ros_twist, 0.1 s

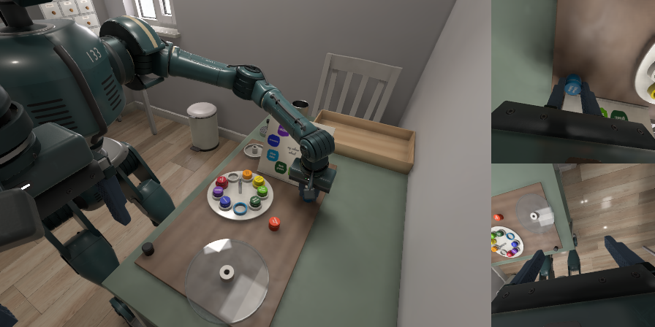R 438 -221 338, 0 0 -100, 0 -100 0, 110. L 572 276 34, 0 22 -98, -100 1 0, 28. Base. Camera 653 -244 566, -38 67 -64, 87 49 0

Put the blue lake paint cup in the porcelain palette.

right_twist: {linear: {x: 0.000, y: 0.000, z: 0.000}, angular: {x: 0.00, y: 0.00, z: 0.00}}
right_gripper: {position: 0.110}
left_twist: {linear: {x: -0.009, y: -0.007, z: 0.061}, angular: {x: 0.00, y: 0.01, z: -0.09}}
left_gripper: {position: 0.025}
cmd_vel: {linear: {x: 0.000, y: 0.000}, angular: {z: 0.00}}
